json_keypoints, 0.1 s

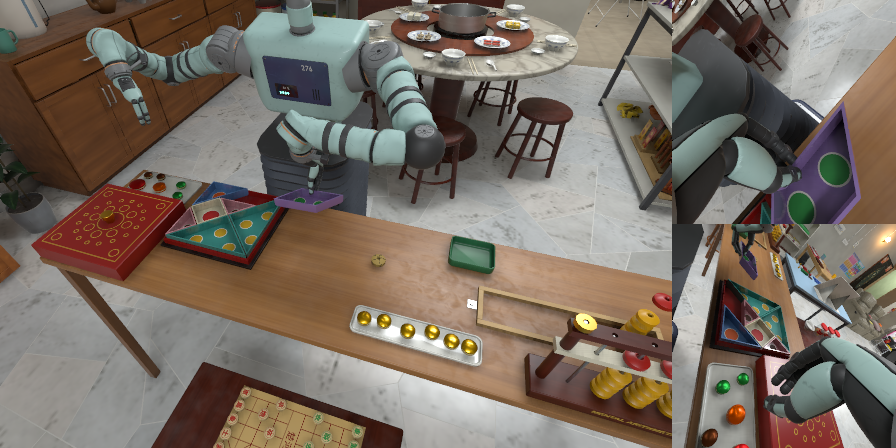R 298 -403 221, -1 0 -100, 63 77 -1, 12, tips 13 27 104, 18 52 105, 3 52 105. L 312 107 100, 32 -2 -95, 94 -6 32, 0, tips 13 -33 104, 17 -45 105, 3 -44 105. Base. Camera 1029 419 727, -68 -23 -70, -32 95 -1
{"right": {"points": [299.3, -403.3, 341.0, 288.2, -415.7, 221.1, 308.3, -391.0, 220.9], "thumb": [12.6, 27.1, 104.2], "index": [17.7, 51.6, 105.4], "middle": [3.1, 51.5, 105.2]}, "left": {"points": [273.5, 109.3, 213.0, 321.8, 106.8, 102.7, 302.9, 107.9, 96.3], "thumb": [12.7, -32.6, 104.2], "index": [17.5, -45.2, 104.7], "middle": [2.8, -43.9, 105.1]}, "base": [0.0, 0.0, 0.000]}

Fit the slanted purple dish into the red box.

{"right": {"points": [299.4, -403.8, 340.8, 288.2, -416.1, 220.9, 308.5, -391.2, 220.8], "thumb": [12.6, 27.4, 104.3], "index": [17.7, 51.4, 105.4], "middle": [3.1, 50.9, 105.1]}, "left": {"points": [269.3, 68.0, 220.9, 317.8, 65.8, 110.7, 298.6, 66.7, 104.1], "thumb": [13.4, -43.5, 100.4], "index": [17.2, -40.2, 103.0], "middle": [3.3, -40.4, 103.6]}, "base": [0.1, -0.1, 0.000]}
